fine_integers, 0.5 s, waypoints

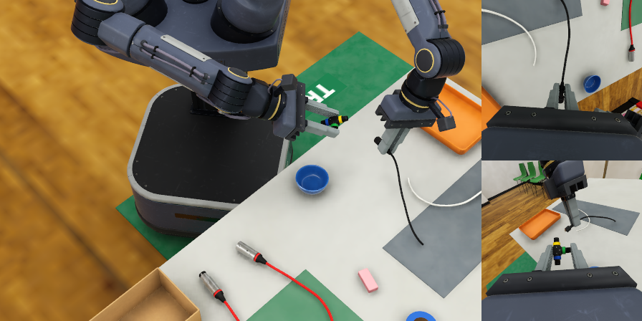R 438 385 121, -16 87 -47, 99 12 -11, 35. L 463 500 96, 20 -29 -93, 47 -81 36, 10. Camera 1423 428 1284, -59 -14 -79, -18 98 -4
43790,38507,12074,-14799,-15670,-7599,3479,46295,50004,9633,26931,7307,1740,972

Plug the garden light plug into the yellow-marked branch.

43714,38425,12071,-14733,-15640,-7600,1886,43498,48790,13504,22987,11852,6080,0
